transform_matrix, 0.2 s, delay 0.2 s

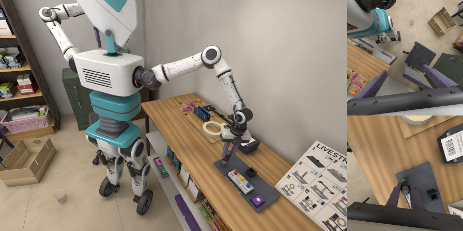R 25 -704 99, 0 2 -100, 35 -94 -1, 29. L 339 281 472, 0 0 -100, 0 100 0, 128. Base. Camera -618 -614 720, 78 28 -56, 37 -93 6
right matrix: 0.936 0.353 0.000 0.025 0.353 -0.935 0.015 -0.704 0.006 -0.014 -1.000 0.099; gripper: 0.029
left matrix: -1.000 0.000 0.000 0.339 0.000 1.000 0.000 0.281 0.000 0.000 -1.000 0.472; gripper: 0.128
base: 0.000 0.000 0.000

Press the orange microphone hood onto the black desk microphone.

right matrix: 0.936 0.353 0.000 0.025 0.353 -0.936 0.013 -0.704 0.005 -0.012 -1.000 0.087; gripper: 0.020
left matrix: -1.000 0.000 0.000 0.339 0.000 1.000 0.000 0.282 0.000 0.000 -1.000 0.472
